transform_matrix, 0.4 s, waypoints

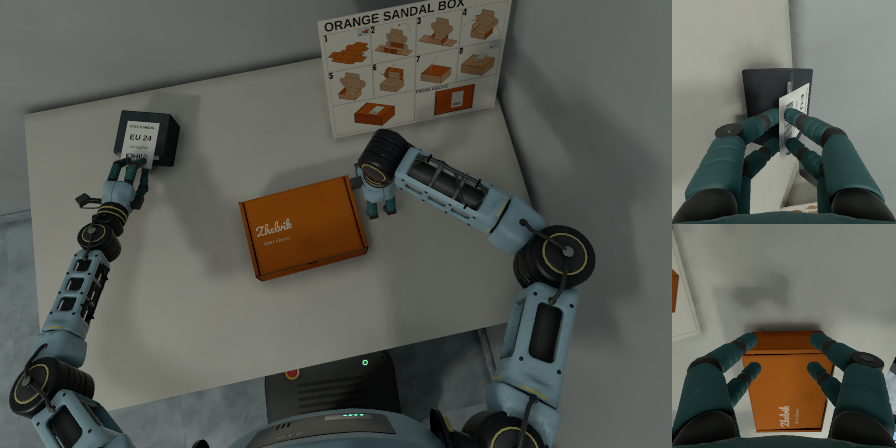R 518 -151 166, 0 0 -100, -99 -13 0, 54, tips 19 -35 132, 19 35 131, -19 35 131, -19 -35 131. L 680 376 78, 89 -18 -42, 41 -9 91, 0, tips 19 7 132, 19 -9 132, -19 -10 131, -19 10 131. Base. Camera 251 -38 1118, 22 -3 -98, -13 -99 0
right matrix: 0.128 -0.992 -0.002 0.518 -0.992 -0.128 -0.001 -0.151 0.001 0.002 -1.000 0.166; gripper: 0.054; thumb: 0.019 -0.035 0.132; index: 0.019 0.035 0.131; middle: -0.019 0.035 0.131; ring: -0.019 -0.035 0.131
left matrix: 0.202 0.414 0.888 0.680 0.979 -0.087 -0.182 0.376 0.003 0.906 -0.423 0.078; gripper: 0.000; thumb: 0.019 0.007 0.132; index: 0.019 -0.009 0.132; middle: -0.019 -0.010 0.131; ring: -0.019 0.010 0.131
base: 0.000 0.000 0.000

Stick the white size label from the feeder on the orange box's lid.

right matrix: 0.127 -0.992 -0.002 0.518 -0.992 -0.127 -0.001 -0.151 0.001 0.002 -1.000 0.166
left matrix: 0.202 0.414 0.888 0.684 0.979 -0.087 -0.182 0.375 0.002 0.906 -0.423 0.094; thumb: 0.019 -0.005 0.127; index: 0.019 0.006 0.125; middle: -0.019 0.005 0.125; ring: -0.019 -0.005 0.125
